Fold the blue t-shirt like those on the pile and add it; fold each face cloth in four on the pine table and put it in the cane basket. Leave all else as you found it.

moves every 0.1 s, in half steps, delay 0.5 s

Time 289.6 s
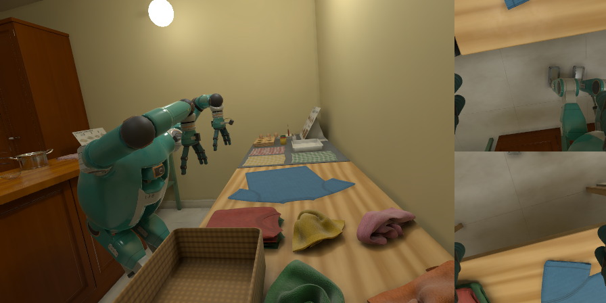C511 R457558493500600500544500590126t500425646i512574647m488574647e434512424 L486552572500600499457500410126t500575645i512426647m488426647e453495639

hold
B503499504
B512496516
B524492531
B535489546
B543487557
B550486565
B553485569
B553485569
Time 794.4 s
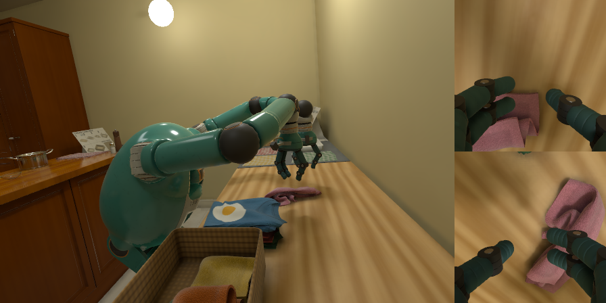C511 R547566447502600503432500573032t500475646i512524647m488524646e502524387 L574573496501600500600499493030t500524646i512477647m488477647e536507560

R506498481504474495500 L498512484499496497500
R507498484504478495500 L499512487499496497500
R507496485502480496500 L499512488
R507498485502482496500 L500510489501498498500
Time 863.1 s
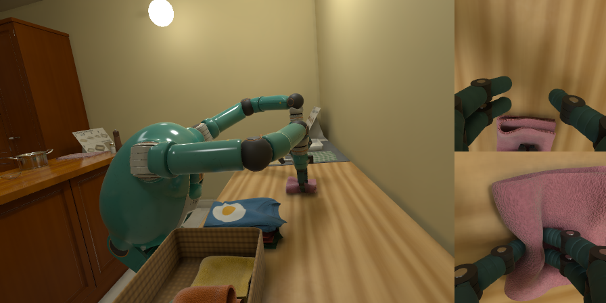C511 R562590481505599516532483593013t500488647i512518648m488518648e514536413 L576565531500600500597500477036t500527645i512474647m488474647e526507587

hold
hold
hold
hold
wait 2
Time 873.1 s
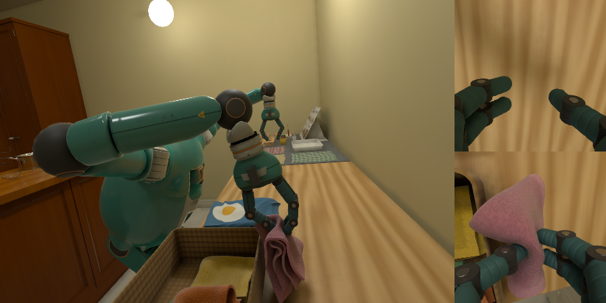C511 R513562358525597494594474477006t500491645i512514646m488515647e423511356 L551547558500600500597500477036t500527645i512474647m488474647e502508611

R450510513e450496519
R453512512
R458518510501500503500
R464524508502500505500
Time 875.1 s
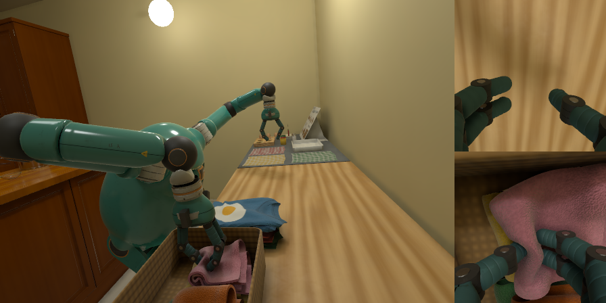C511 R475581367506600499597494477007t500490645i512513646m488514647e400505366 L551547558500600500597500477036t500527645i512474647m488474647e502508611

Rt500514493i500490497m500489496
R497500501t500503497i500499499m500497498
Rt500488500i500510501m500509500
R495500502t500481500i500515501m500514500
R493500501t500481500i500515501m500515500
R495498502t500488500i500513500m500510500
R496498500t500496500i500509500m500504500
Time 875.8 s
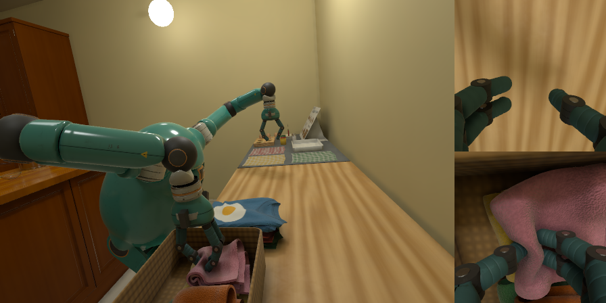C511 R475581367505600499597495477007t500490645i512513646m488515647e400505366 L551547558500600500597500477036t500527645i512474647m488474647e502508611

R496496500i500506500
R497496501t500501500m500499500
R497496501i500501500
R497496501i500497500
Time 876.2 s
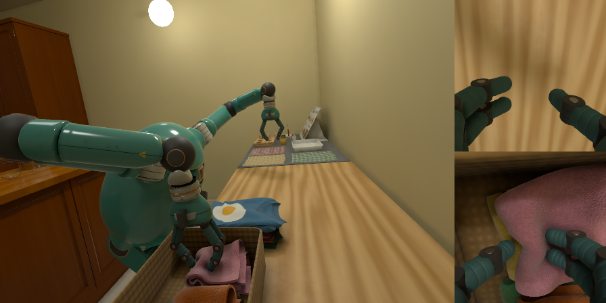C511 R474581368505600499597495476039t500471645i512527647m488528646e398504367 L551547558500600500597500477036t500527645i512474647m488474647e502508611

R497496501i500496500
R497496501i500496500
hold
hold
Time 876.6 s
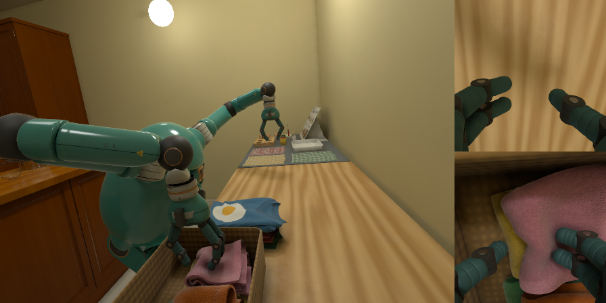C511 R473580368505600499597495477045t500469645i512533646m488529646e397504367 L551547558500600500597500477036t500527645i512474647m488474647e502508611

hold
R497482501
R497460501
R503444499501500503500
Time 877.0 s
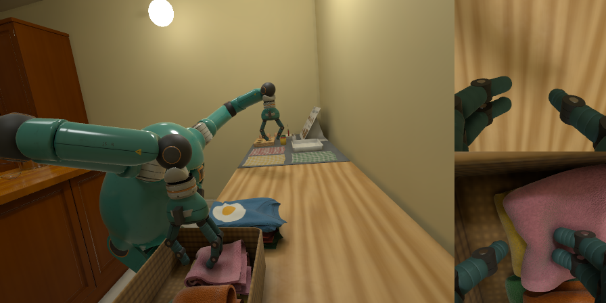C511 R472579368505600499597495477043t500469645i512530646m488529646e397504368 L551547558500600500597500477036t500527645i512474647m488474647e502508611

R509436500502498505500
R516432498
R522430501e525508483
R524432506
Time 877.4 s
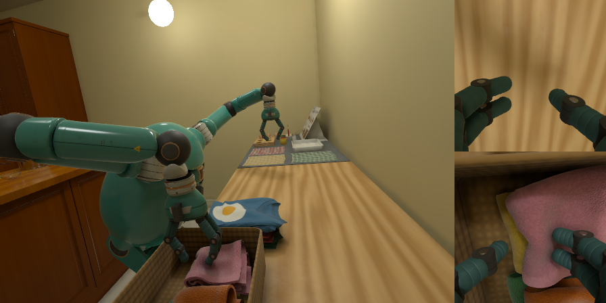C511 R472575368505600499597495476042t500469645i512529646m488529646e396504368 L551547558500600500597500477036t500527645i512474647m488474647e502508611

R524438511499500497500
R522446514498500495500
R517458516
R510478511
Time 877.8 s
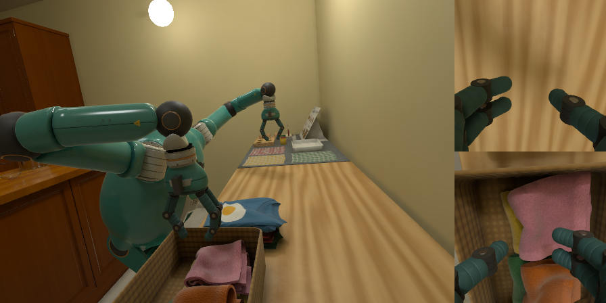C511 R475560368503600500597497477042t500469645i512529646m488529646e399504366 L551547558500600500597500477036t500527645i512474647m488474647e502508611

hold
hold
hold
R492492499t500491500i500509500m500509500
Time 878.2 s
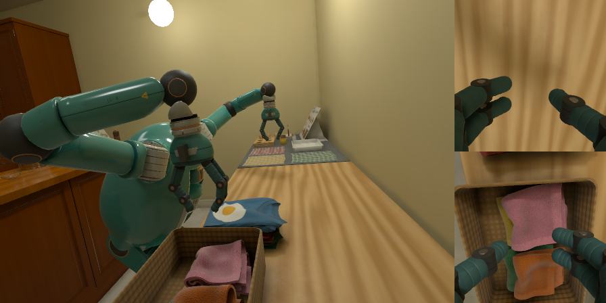C511 R480548371505600499597495477042t500470645i512529646m488529646e404505363 L551547558500600500597500477036t500527645i512474647m488474647e502508611

R485482500t500483500i500517500m500517500
R480476500t500483500i500517500m500518500
R476472500501500503500i500512500m500512500
R471468500
R470466499
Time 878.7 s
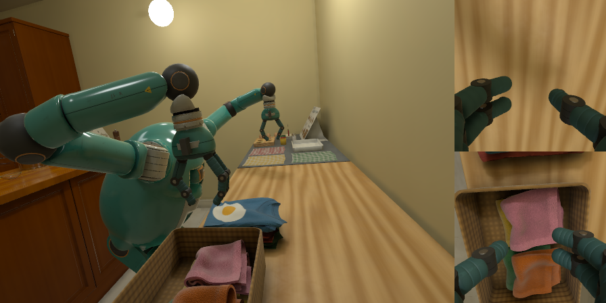C511 R480547371505600499597495477043t500469645i512529647m488529646e405505363 L551547558500600500597500477036t500527645i512474647m488474647e502508611

R465464500501500503500e484504506
R465464500
R468466499501500503500
R470466499501500503500
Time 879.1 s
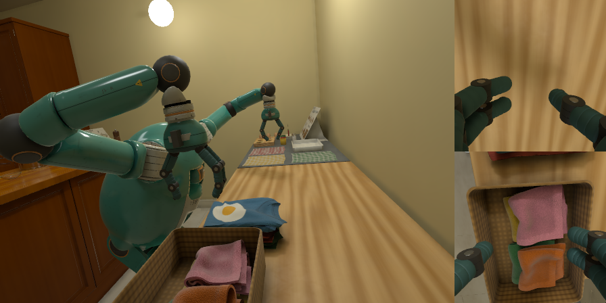C511 R475541371504600499597496477078t500452646i512547647m488547647e401504365 L551547558500600500597500477036t500527645i512474647m488474647e502508611

R471468500501498503500
R473472501
R478476501501500503500
R483480499e492488512
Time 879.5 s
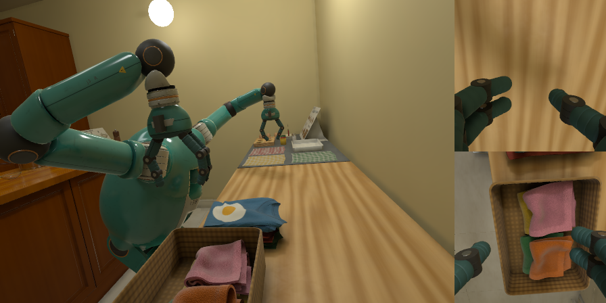C511 R468534371503600499597497477079t500451645i512548647m488548647e398505367 L551547558500600500597500477036t500527645i512474647m488474647e502508611

R492490499
R497496501
hold
hold
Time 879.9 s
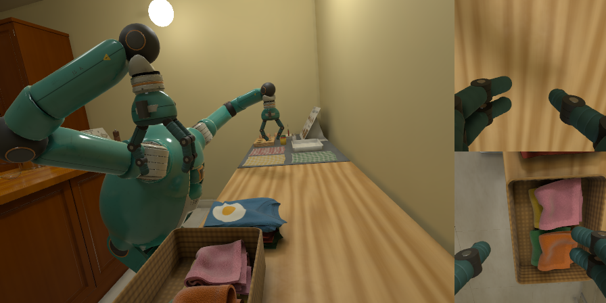C511 R462527371502600500597498477079t500451645i512548647m488548647e396504368 L551547558500600500597500477036t500527645i512474647m488474647e502508611

hold
hold
hold
hold
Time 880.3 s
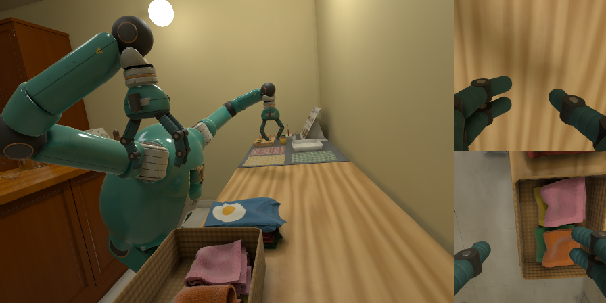C511 R460525371501600500597499477079t500451645i512548647m488548647e395503370 L551547558500600500597500477036t500527645i512474647m488474647e502508611

hold
hold
hold
hold
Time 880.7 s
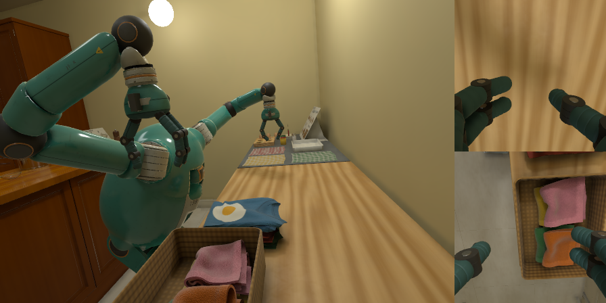C511 R460525371501600500597499477079t500451645i512548647m488548647e395503370 L551547558500600500597500477036t500527645i512474647m488474647e502508611

hold
hold
hold
hold
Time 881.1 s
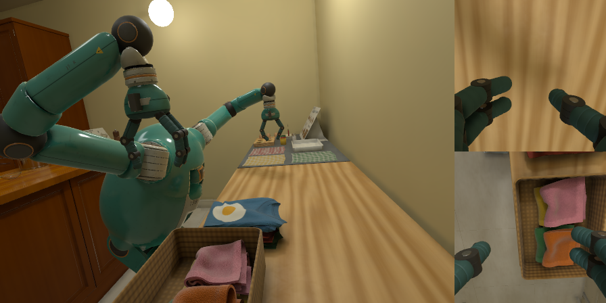C511 R460525371501600500597499477079t500451645i512548647m488548647e395503370 L551547558500600500597500477036t500527645i512474647m488474647e502508611

done
